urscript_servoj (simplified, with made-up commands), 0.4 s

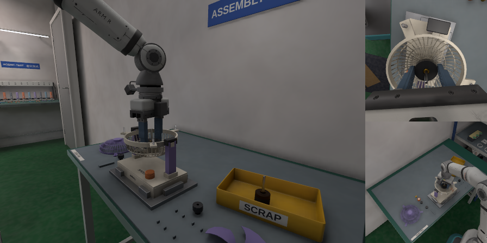R joints 32 18 108 0 55 -123, 467 -254 121, -1 0 -100, 100 3 -1, 49. Torso joints 372. Base. Camera 98 -593 275, 83 53 -19, 54 -84 1
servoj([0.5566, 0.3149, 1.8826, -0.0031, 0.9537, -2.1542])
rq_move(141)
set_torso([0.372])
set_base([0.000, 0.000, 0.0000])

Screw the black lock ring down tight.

servoj([0.5567, 0.3123, 1.8842, -0.0023, 0.9506, -1.1606])
rq_move(161)
